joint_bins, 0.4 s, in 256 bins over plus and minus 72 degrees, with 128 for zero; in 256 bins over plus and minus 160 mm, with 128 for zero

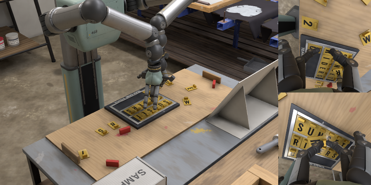R joints 115 3 -125 97 -57 19 -120, 511 -11 89, 4 -5 -100, 53 -84 7, 3, tips 0 -10 144, 23 83 143, 0 10 146, -23 84 143. L joints 106 29 -111 123 -71 6 13, 413 107 89, -3 -1 -100, 98 19 -3, 26, tips 0 23 144, 23 -97 134, 0 -21 146, -23 -101 130. Torso joints 754. Base. Camera 1558 -1018 987, -65 57 -51, 67 74 -3

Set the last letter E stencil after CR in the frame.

136 122 129 149 137 120 92 0 128 128 128 128 125 130 128 128 128 128 128 128 136 151 115 120 131 132 150 53 128 128 128 128 125 125 128 128 128 128 128 127 127 128 128 128
